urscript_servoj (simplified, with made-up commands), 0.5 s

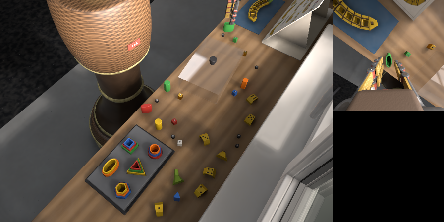R joints -61 37 40 81 0 21 10, 302 490 839, 0 0 -100, 78 -62 0, 36. Torso joints 372. Base. Camera 859 -409 1684, -39 34 -85, 68 74 -2
servoj([-1.0657, 0.6513, 0.7036, 1.4097, -0.0059, 0.3731, 0.1745])
rq_move(185)
set_torso([0.372])
set_base([0.000, 0.000, 0.0000])

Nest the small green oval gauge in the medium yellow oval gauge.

servoj([-1.0632, 0.6515, 0.7072, 1.4111, -0.0026, 0.3654, 0.1694])
set_base([0.000, 0.000, -0.0001])
